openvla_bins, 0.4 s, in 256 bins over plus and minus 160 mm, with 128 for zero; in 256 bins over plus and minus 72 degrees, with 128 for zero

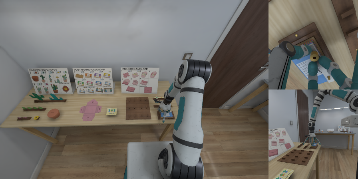R 280 211 995, 0 66 75, 99 -12 11, 21, tips 0 -19 147, 105 -35 136, 10 15 147, -11 14 147, -105 -34 135. Base. Camera 936, 0 -66 -75

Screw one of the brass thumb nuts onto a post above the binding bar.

128 128 128 129 75 67 34 128 128 128 131 127 126 128 128 128 128 128 128 126 127 126 128 128 128
